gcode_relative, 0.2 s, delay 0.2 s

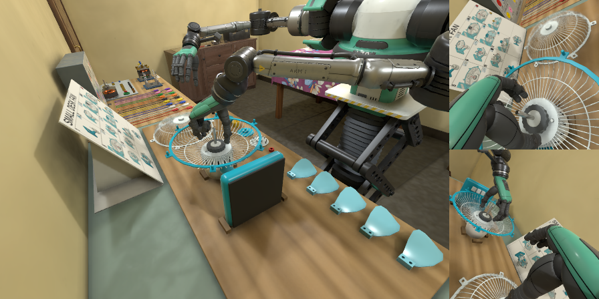R 529 -355 1036, 25 33 -91, 55 72 42, 96, tips 15 -12 123, 21 106 124, 4 106 125, -13 107 122, -28 104 102. L 586 -79 958, -1 0 -100, -52 85 1, 65, tips 16 -7 125, 23 -86 125, 6 -87 125, -10 -41 64, -22 -39 58. Base. Camera 773 372 1246, -36 -74 -57, -87 48 -9

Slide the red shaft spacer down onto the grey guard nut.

T2 G91 G1 X0.0 Y0.0 Z0.0 A0.0 B0.0 C0.0 S64.8
T2 M100 (index) -0.5 -2.2 0.0
T2 M100 (middle) 0.0 2.6 -0.5
T2 M100 (ring) 0.0 1.0 1.2
